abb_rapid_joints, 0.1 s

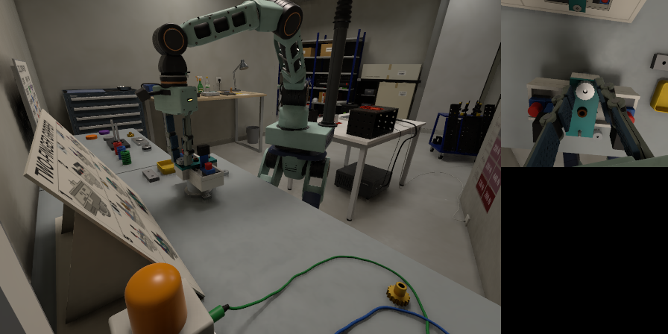R joints -10 45 -40 73 29 71 153, 609 -130 127, 0 0 -100, -4 -100 0, 35. Torso joints 330. Base. Camera 1062 319 349, -82 -42 -38, -46 89 1
MoveAbsJ [-10.1,45.3,-39.6,73.0,28.5,71.2,152.6], vmax, fine, tool0;
g_MoveTo 34.9;
Set_torso [330.0];
Set_base [0.0,0.0,0.0];

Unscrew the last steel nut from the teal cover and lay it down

MoveAbsJ [-10.6,45.5,-40.6,73.0,29.3,71.3,157.5], vmax, fine, tool0;
Set_base [-0.2,-0.2,0.0];
